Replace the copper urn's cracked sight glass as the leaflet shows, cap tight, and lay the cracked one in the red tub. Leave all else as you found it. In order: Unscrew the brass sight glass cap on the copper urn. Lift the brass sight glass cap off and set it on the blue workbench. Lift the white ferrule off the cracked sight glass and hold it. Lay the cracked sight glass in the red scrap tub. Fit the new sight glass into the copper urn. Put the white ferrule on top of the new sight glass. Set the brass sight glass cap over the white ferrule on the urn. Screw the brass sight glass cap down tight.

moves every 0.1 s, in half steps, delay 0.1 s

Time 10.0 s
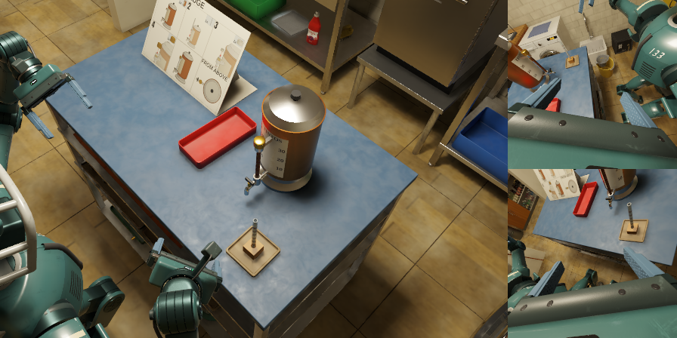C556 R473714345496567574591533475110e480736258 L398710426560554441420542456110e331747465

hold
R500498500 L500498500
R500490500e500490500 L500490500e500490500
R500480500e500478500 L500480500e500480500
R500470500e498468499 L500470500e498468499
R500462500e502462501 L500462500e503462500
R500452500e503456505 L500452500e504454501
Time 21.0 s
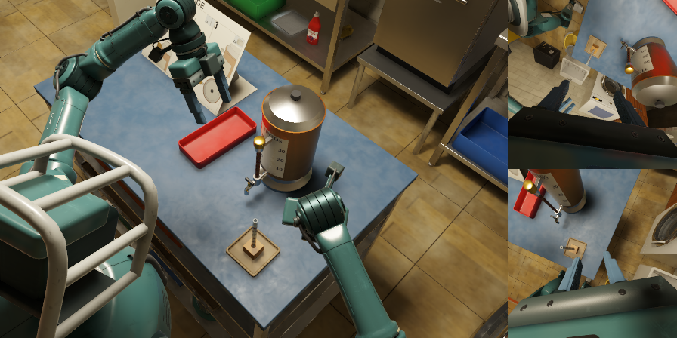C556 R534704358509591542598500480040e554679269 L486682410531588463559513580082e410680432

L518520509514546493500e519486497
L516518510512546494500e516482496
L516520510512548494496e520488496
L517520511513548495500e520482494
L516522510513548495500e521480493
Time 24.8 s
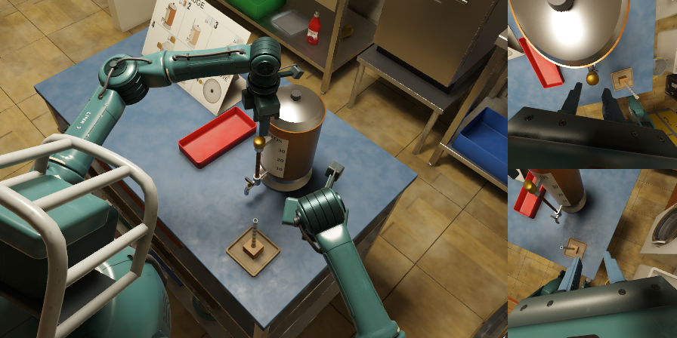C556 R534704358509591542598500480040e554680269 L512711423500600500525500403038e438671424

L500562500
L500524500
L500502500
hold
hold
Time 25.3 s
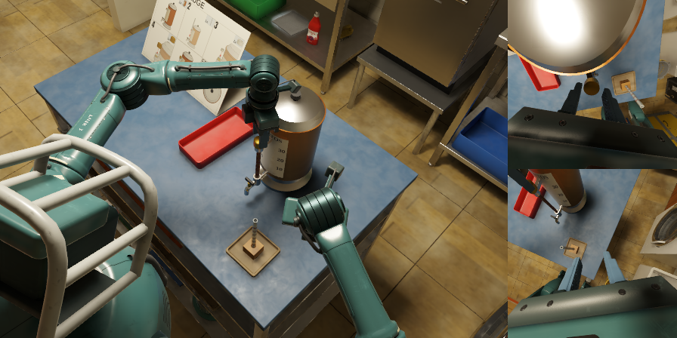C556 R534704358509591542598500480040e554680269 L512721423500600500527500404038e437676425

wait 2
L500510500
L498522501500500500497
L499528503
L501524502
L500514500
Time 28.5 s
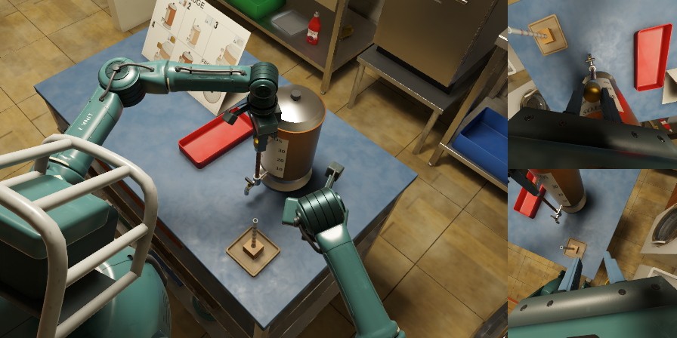C556 R534704358509591542598500480040e554680269 L512726424500600500466501594029e436674425

L500500500500388500500e499490498
L500500500500388500500
L500500500500386500500
L500500500500386500500
L500500500500388500500e501488497
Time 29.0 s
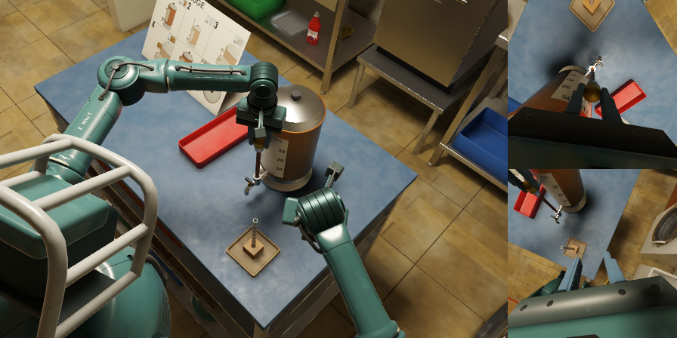C556 R534704358509591542598500480040e554680269 L512726424500600500402500521029e436673425

L500500500500388500500
L500500500500388500500
L500500500500388500500
L500500500500388500500e503488496
L502500499500396500500
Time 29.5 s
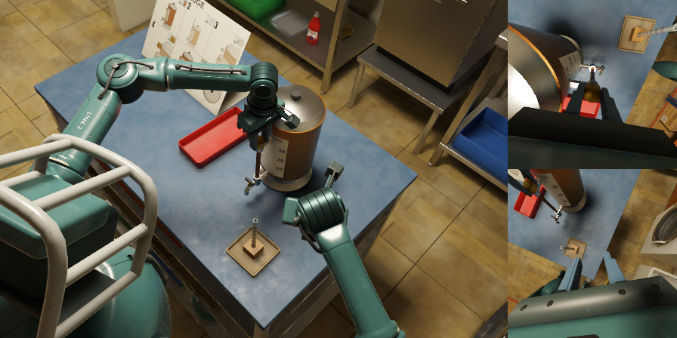C556 R534704358509591542598500480040e554680269 L511726424500600500429500429029e436671425

L502500499500432500500
hold
hold
L500500500500500500500
L500500500500500500510
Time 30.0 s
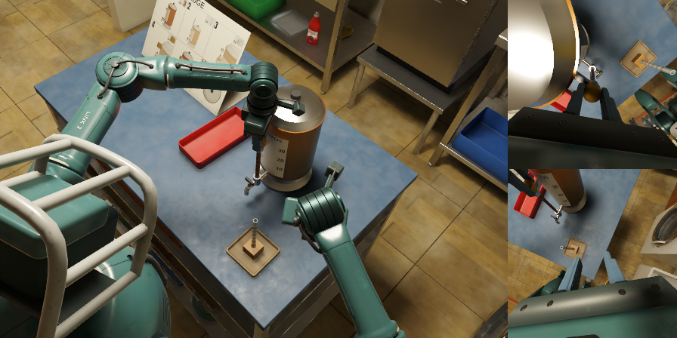C556 R534704358509591542598500480040e554680269 L511726424500600500463500407029e436669424

R500500500 L500500500500500500507
hold
hold
L500500500500508500500
L500500500500544500500
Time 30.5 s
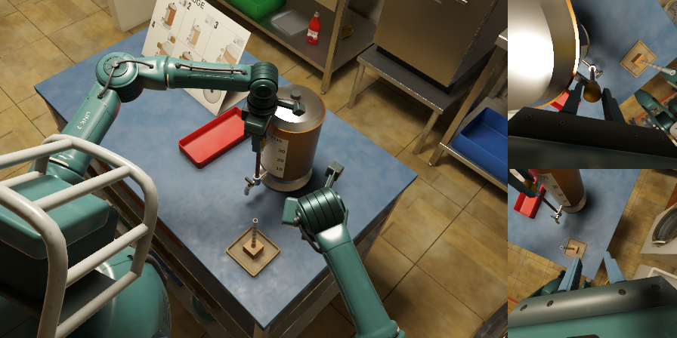C556 R534704358509591542598500480040e554680269 L511726423500600500462500407036e436669424

L500500500501586502500
L500500500501608502500e503506501
L500500500500612500500
L500500500500612500500e496504502
L500500500500612500500
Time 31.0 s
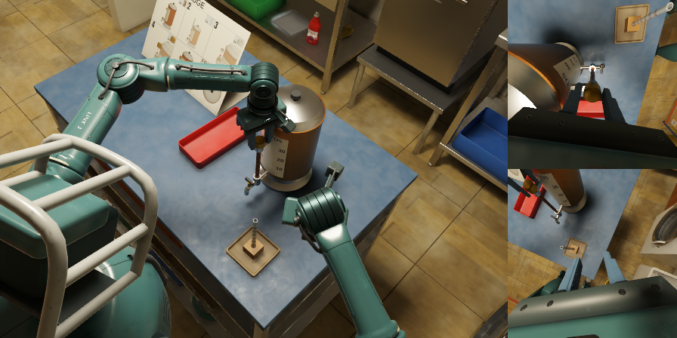C556 R534704358509591542598500480040e554679269 L511726424500600500407500463036e436671425

L502500499500612500500
L500502500498612501500e503506501
L500500500499612503500
L500500500501612502500
L500500500500614500500
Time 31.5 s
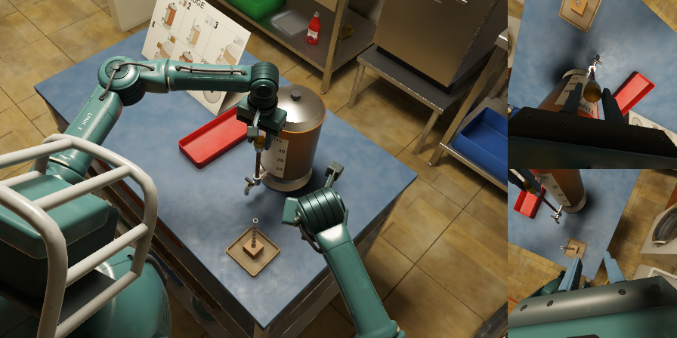C556 R534704358509591542598500480040e554680269 L512726423500600500419500558036e436673425

L500500500500614500500e496504502
L500500500500612500500
L500500500500612500500
L500500500498612501500e500504500
L498500501501612502500
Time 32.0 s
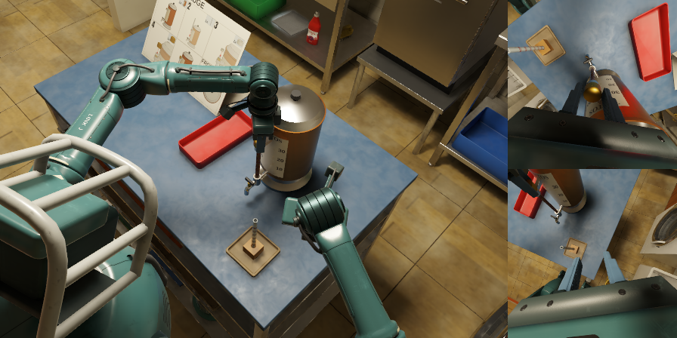C556 R534704358509591542598500480040e554679269 L512726423500600500506500600036e436675425

L500500500500614500500
L500500500500614500500e498502501
L501500502500612500500
L500500500500612500500
L499502498500614500500
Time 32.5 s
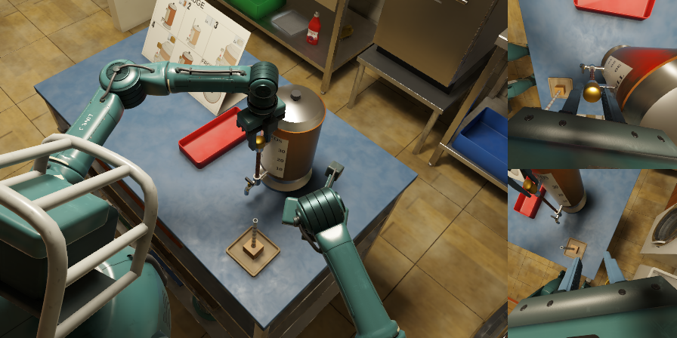C556 R534704358509591542598500480040e554679269 L512726424500600500588500548036e436676425

L500500500500614500500e500500500
L500500500501612502500
L500498500500612500500
L500500500500612500500
L500500500500612500500e498504501
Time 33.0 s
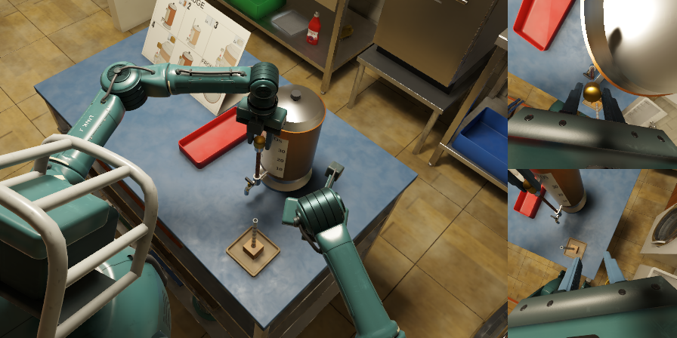C556 R534704358508591542598500480040e554680269 L512726423500600500587500451036e436677426

L500500500500614500500
L500500500500606500500
L500500500500568500500
hold
L500500500500504500500
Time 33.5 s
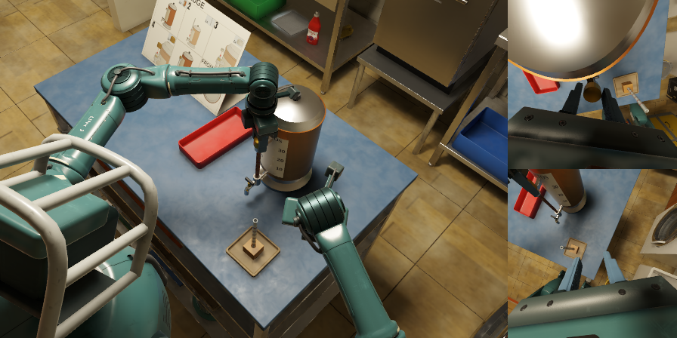C556 R534704358509591542598500480040e554679269 L512726424500600500525500403036e436679426

L500502500500500500486
hold
L500500500
hold
L500500500500492500500
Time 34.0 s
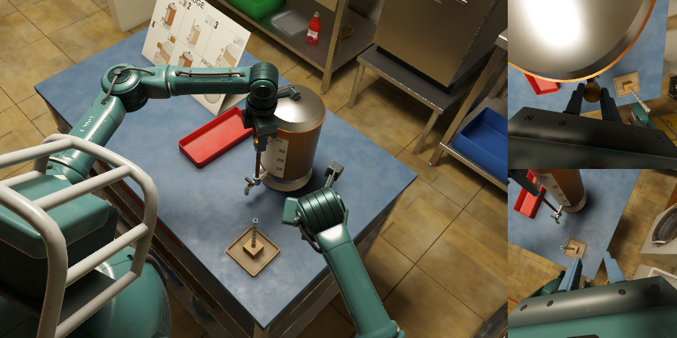C556 R534704358509591542598500480040e554680269 L512726424500600500525500403029e436679426

L500500500500454500500e502492499
L500498500500414500490
L500498500500392500500
L500498500500388500500e504492498
L500498500500386500500
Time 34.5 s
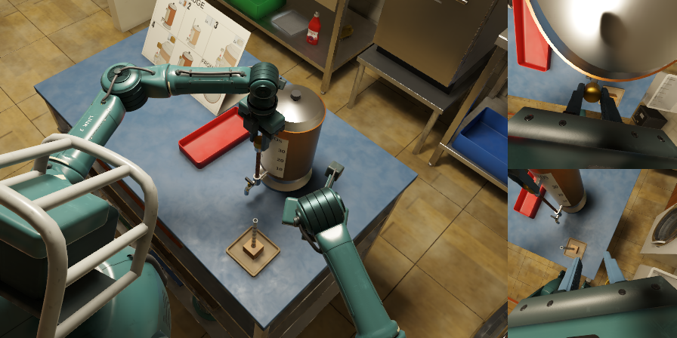C556 R534704358509591542598500480040e554679269 L512726424500600500575500434029e436678426

L500498500500386500500
L500498500500388500500e502494499
L500498500500386500500
L500498500502386499500
L500498500502386499500e497490499
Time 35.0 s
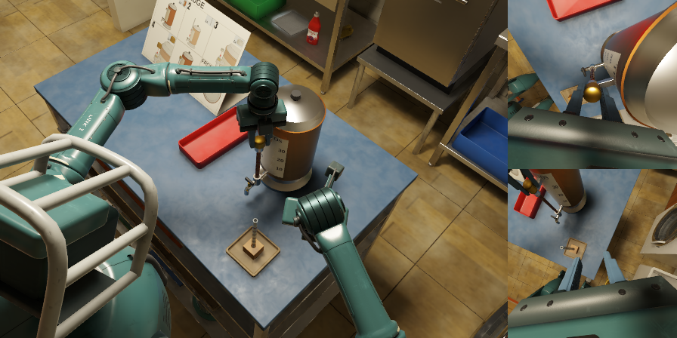C556 R534704358509591542598500480040e554679269 L512726423500600500595500530029e436676425

L500498500502388499500
L500498500502388499500
L500498500502388499500
L500498500502388499500e497492499
L500498500502386499500
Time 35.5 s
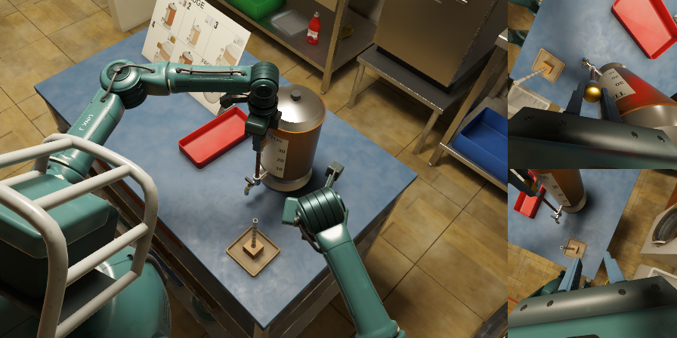C556 R534704358508591542598500480040e554679269 L512726424500600500526500597029e436676425

L500498500502386499500
L500498500502386499500e499490498
L500498500502388499500
L500498500502388499500
L500498500502386499500e497490499
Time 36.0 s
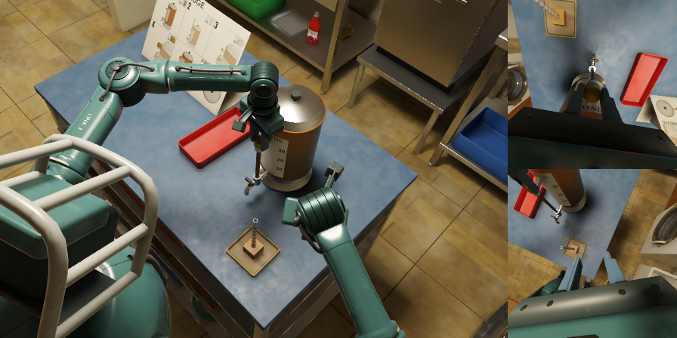C556 R534704358508591542598500480040e554680269 L512726424500600499432500573029e436674425

L500498500502386499500
L500498500502388499500
L500498500500386500500e501490497
L500498500500386500500
L500498500500388500500
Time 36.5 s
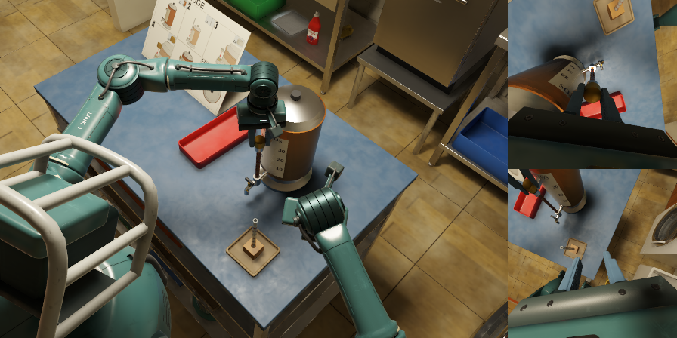C556 R534704358509591542598500480040e554680269 L511726424500600500402500481029e436672425

L500498500500386500500e501488497
L500498500500386500500
L502498499500394500500
L502498499500432500500
hold
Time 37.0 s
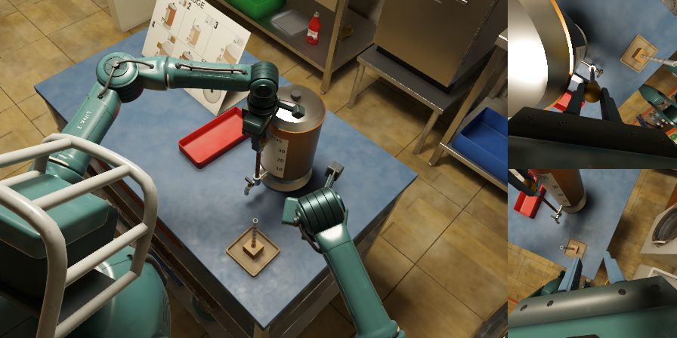C556 R534704358509591542598500480040e554679269 L511726424500600500460500408029e436670424

hold
L500498500500500500500
L500498500500500500510
L500498500500500500508
hold
hold
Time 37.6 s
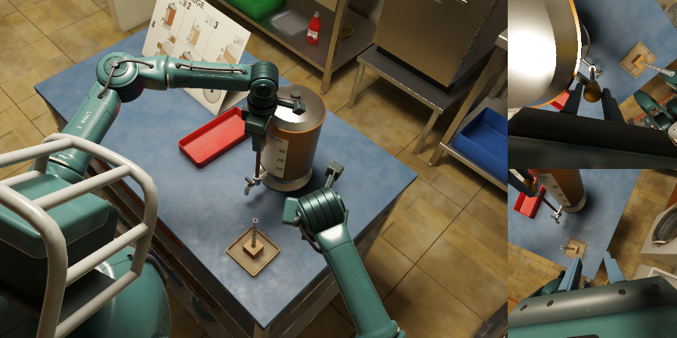C556 R534704358509591542598500480040e554679269 L512726424500600500465500406037e436669424

L500502500500508500500
L500500500500546500500
L500500500500586500500e500502500
L500500500500606500500
L500500500501614502500
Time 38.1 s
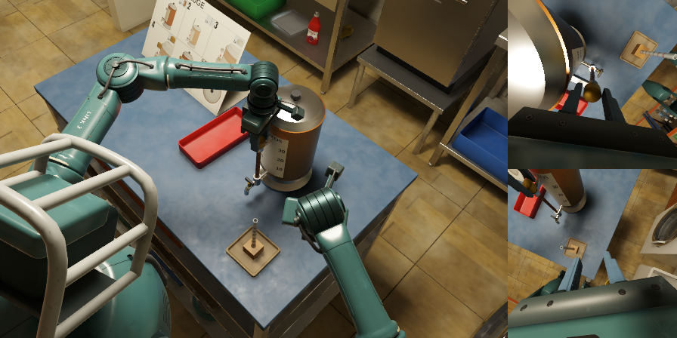C556 R534704358509591542598500480040e554679269 L512726424500600500438500421037e436670424

L500500500501614502500
L500502500500612500500e501504502
L500502500500612500500
L500500500500612500500
L500500500498612501500
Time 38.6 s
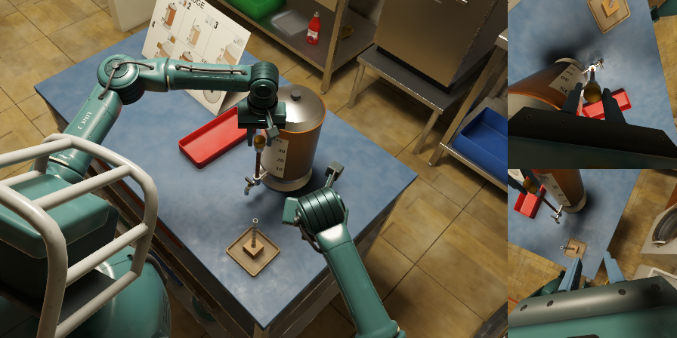C556 R534704358509591542598500480040e554679269 L512726424500600500401500511037e436672425

L500500500499612503500e502504499
L500500500500614500500
L500500500500614500500
L498500501500614500500e501506502
L500500500500612500500
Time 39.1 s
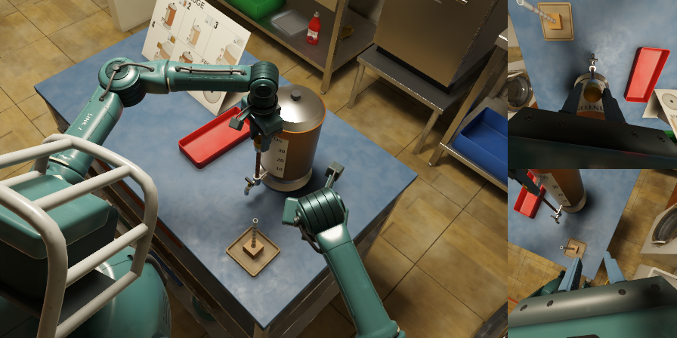C556 R534704358509591542598500480040e554679269 L512726423500600500457500590037e436674425

L500500500500614500500
L500502500501614502500e502502499
L500500500500612500500
L502498499500612500500
L500500500500612500500
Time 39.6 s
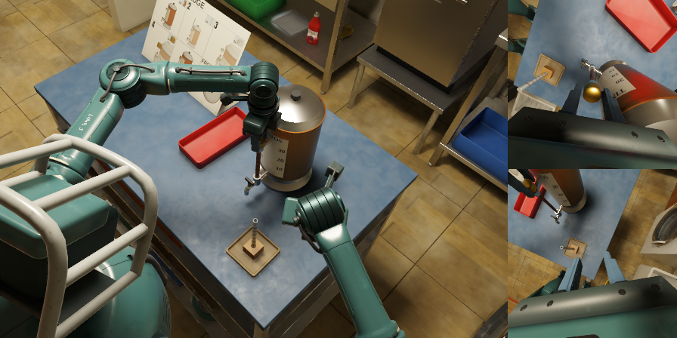C556 R534704358508591542598500480040e554680269 L512726424500600500554500584037e436675425

L500500500500614500500e500498500
L498500501500614500500
L500500500500612500500
L500502500501612502500
L500500500501614502500e502502499
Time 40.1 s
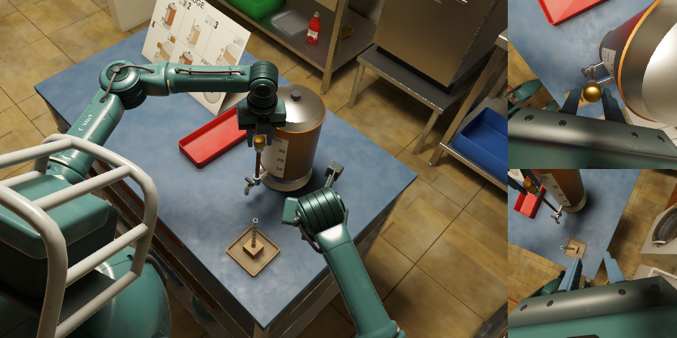C556 R534704358509591542598500480040e554679269 L511726424500600500600500499037e436677426

L500500500500612500500
L500500500500614500500
L500502500500612500500e498502501
L500500500498604501500
L500498500498568501500
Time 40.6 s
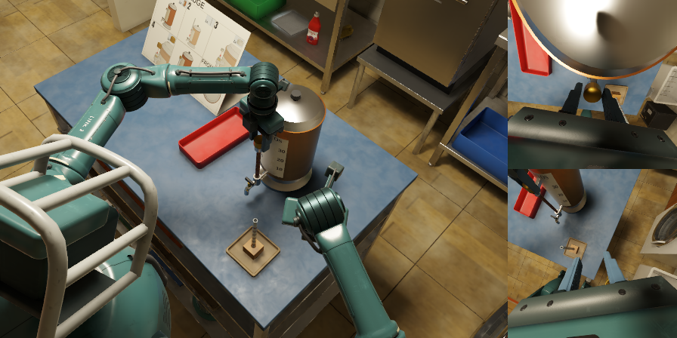C556 R534704358509591542598500480040e554680269 L512726424500600500553500415037e436678426

L500500500500528500500
hold
L500500500500500500485
hold
hold
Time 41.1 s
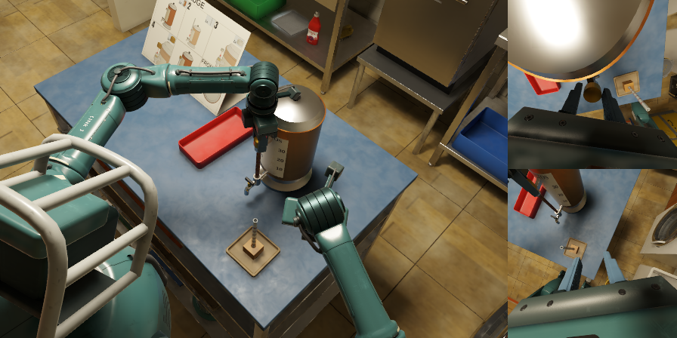C556 R534704358509591542598500480040e554680269 L511726424500600500524500403033e436678426

hold
L500500500500492500500
L500500500500454500500
L500500500500414500490
L500500500502392499500e502490499
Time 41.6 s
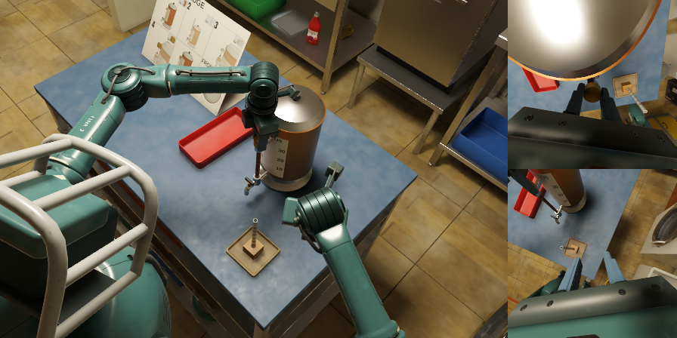C556 R534704358509591542598500480040e554680269 L512726424500600500536500407029e436678426

L500500500502386499500
L500500500500386500500
L500500500500386500500
L500500500502388499500e502492499
L500500500502386499500
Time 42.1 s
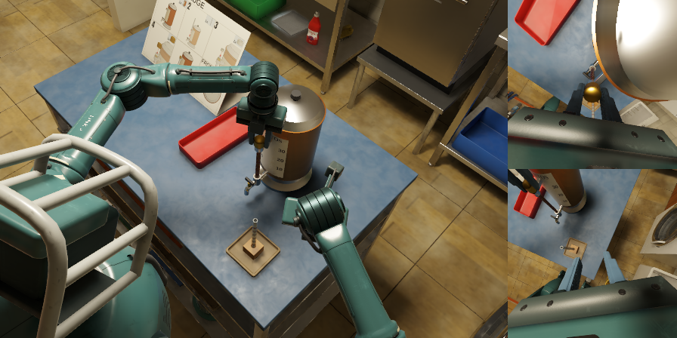C556 R534704358509591542598500480040e554679269 L512726423500600500598500479029e436677426

L500500500502386499500
L500500500500386500500e502494499
L500500500500386500500
L500500500502386499500
L500500500502386499500e497492499
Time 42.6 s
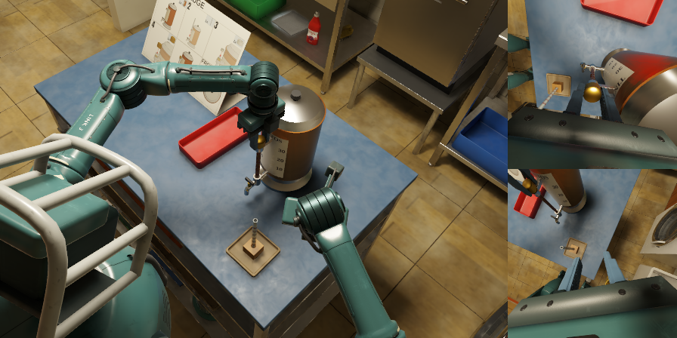C556 R534704358509591542598500480040e554679269 L512726424500600500570500572029e436676425

L500500500502388499500
L500500500502388499500
L500500500502386499500e497492499
L500500500502386499500
L500500500502386499500
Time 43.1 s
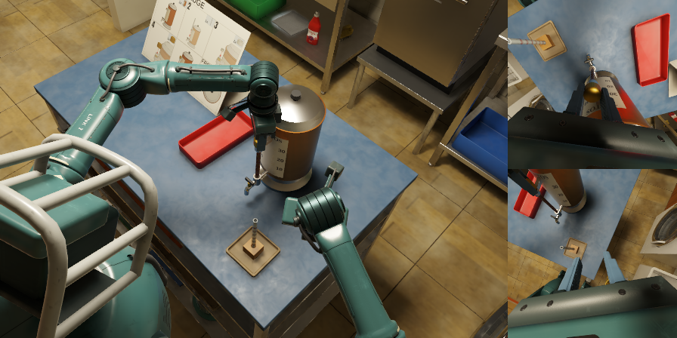C556 R534704358509591542598500480040e554680269 L512726424500600499476501597029e436674425

L500500500502388499500e497492499
L500500500502388499500
L500500500500388500500
L500498500500386500500e501490497
L500498500500386500500
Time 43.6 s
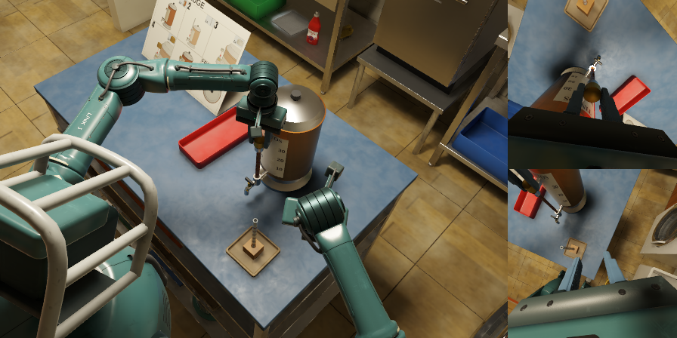C556 R534704358509591542598500480040e554680269 L512726424500600500405500531029e436673425

L500498500500386500500
L500498500500386500500e501488497
L500498500500386500500
L500498500500388500500
L500498500500394500500
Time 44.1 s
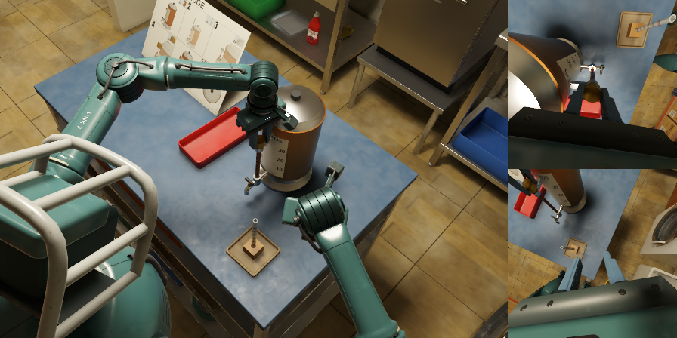C556 R534704358509591542598500480040e554679269 L511726424500600500423500436029e436670424

L500498500500432500500
L500498500500472500500
hold
hold
L500498500500500500510
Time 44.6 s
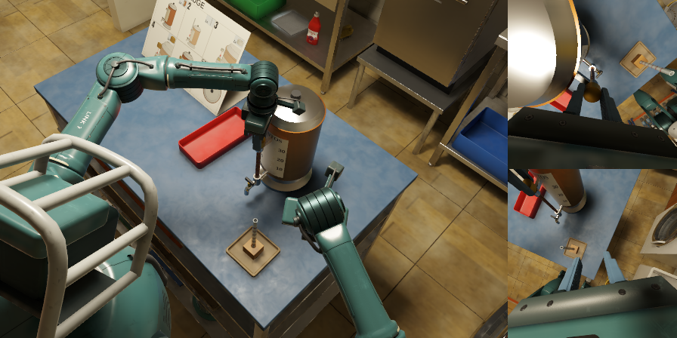C556 R534704358509591542598500480040e554680269 L511726424500600500464500407029e436670424

L500498500500500500508
L500500500
hold
L500502500500508500500
L500500500500546500500e502496499
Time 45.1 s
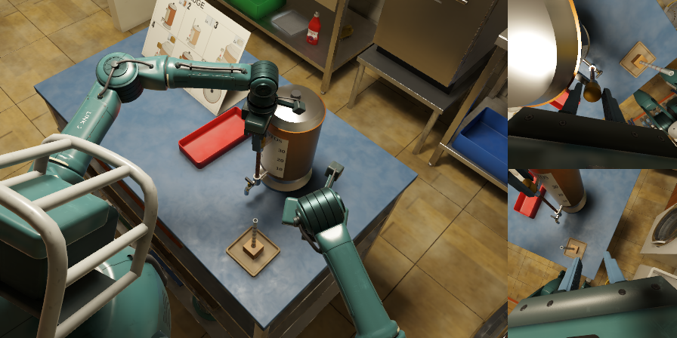C556 R534704358509591542598500480040e554680269 L511726424500600500464500407037e436670424

L500500500500586500500
L500500500500608500500
L500502500501612502500
L500500500501614502500e500504500
L500500500500614500500
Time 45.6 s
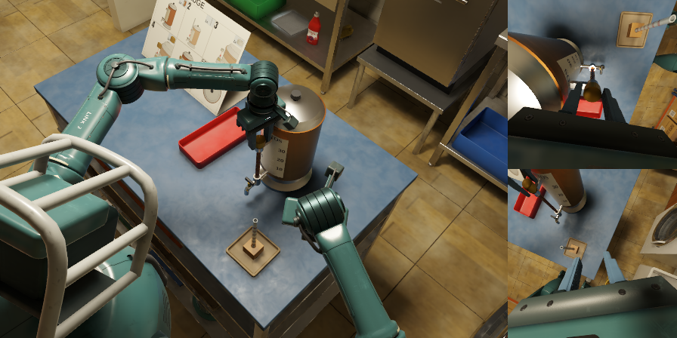C556 R534704358509591542598500480040e554679269 L511726424500600500412500452037e436671425

L500500500500614500500
L500502500498614501500e503508501
L500500500498614501500
L500500500500612500500
L500500500500612500500e498504501
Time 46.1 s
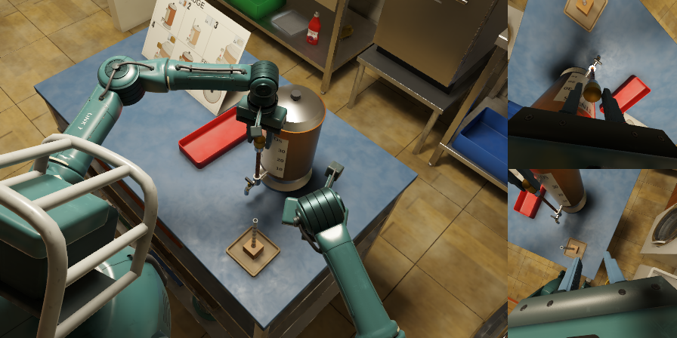C556 R534704358509591542598500480040e554680269 L512726424500600500414500550037e436673425

L500500500500614500500
L500500500500614500500
L500502500501614502500
L500500500501614502500e502502499
L500500500500612500500
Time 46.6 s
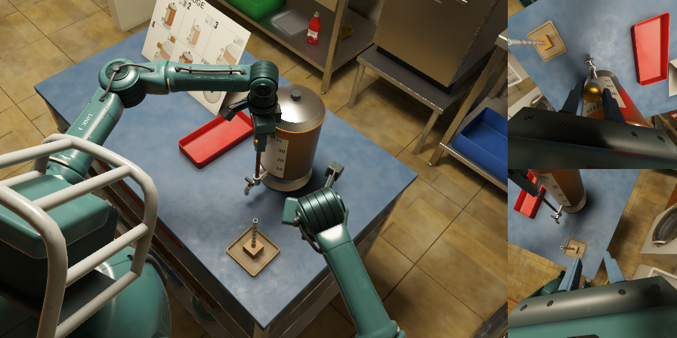C556 R534704358509591542598500480040e554679269 L512726424500600500497500600037e436675425

L500498500500614500500
L500500500500614500500e498504501
L500500500500614500500
L500500500500612500500
L500500500500612500500e504502500
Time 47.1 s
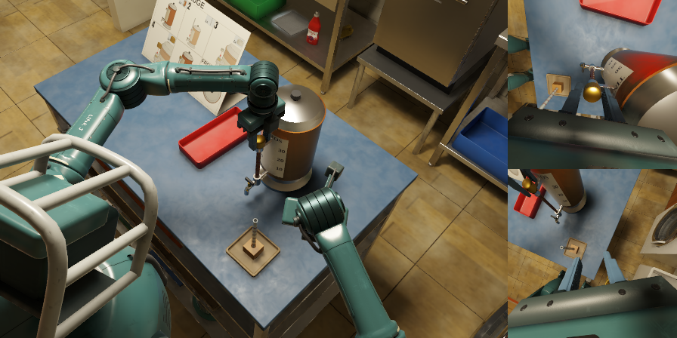C556 R534704358509591542598500480040e554680269 L512725424500600500584500555037e436676425

L500500500500614500500
L500500500500614500500
L500502500501614502500e500504500
L500502500501612502500
L500500500500614500500
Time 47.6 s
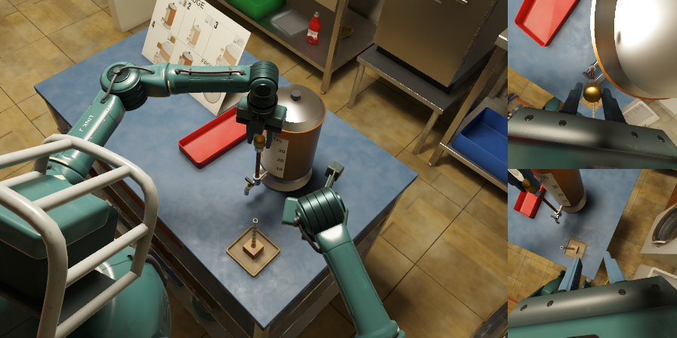C556 R534704358509591542598500480040e554680269 L511726424500600500591500458037e436677426

L500500500498614501500e500502500
L500500500498606501500
L500500500500568500500
L500500500500528500500
hold
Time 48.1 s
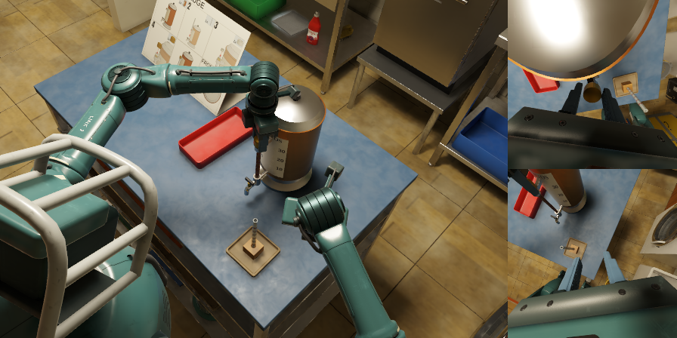C556 R534704358509591542598500480040e554679269 L512726424500600500524500403037e437678426

L500500500500500500485
hold
hold
hold
L500500500500492500500
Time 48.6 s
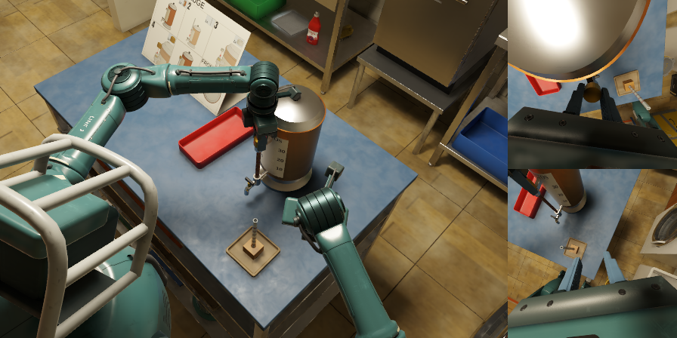C556 R534704358509591542598500480040e554680269 L512726424500600500522500402029e437678426

L500500500500454500500
L500498500500414500490e502496499
L500498500500390500500
L500498500502386499500e496494500
L500498500502386499500
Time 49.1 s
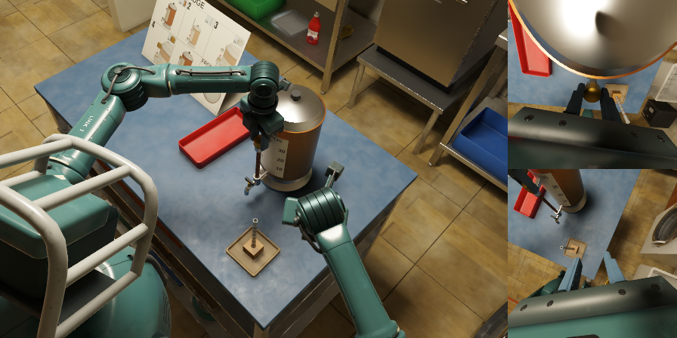C556 R534704358509591542598500480040e554680269 L512726424500600500567500425029e437678426

L500498500500386500500e497492499
L500498500500386500500
L500498500502388499500
L500498500502386499500e497490499
L500496500500386500500
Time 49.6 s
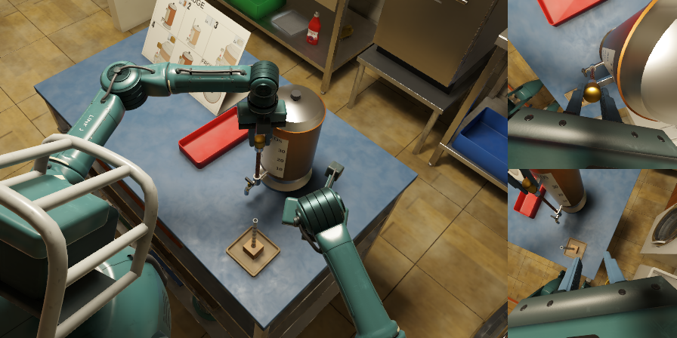C556 R534704358508591542598500480040e554680269 L512726424500600500598500518029e436677425

L500496500500386500500
L500496500502388499500
L500500500502386499500e497490499
L500500500500394500500
L500498500500432500500
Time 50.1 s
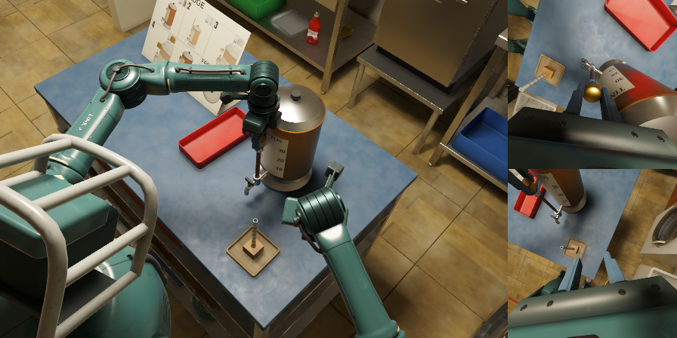C556 R534704358509591542598500480040e554679269 L512725424500600500537500593029e436675425

L500500500500474500500
hold
hold
L502490499500500500500
L501476497
